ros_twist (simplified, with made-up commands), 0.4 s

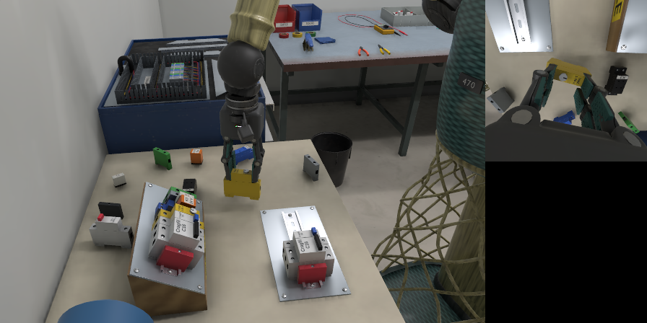R 668 -81 88, 0 -1 -100, 88 -48 0, 44. Base. Camera 858 577 553, -23 -80 -55, -96 29 -2

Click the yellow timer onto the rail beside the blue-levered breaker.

twist: {linear: {x: -0.092, y: 0.278, z: 0.020}, angular: {x: 0.00, y: 0.01, z: 0.50}}
gripper: {position: 0.033}
cmd_vel: {linear: {x: 0.000, y: 0.000}, angular: {z: 0.000}}
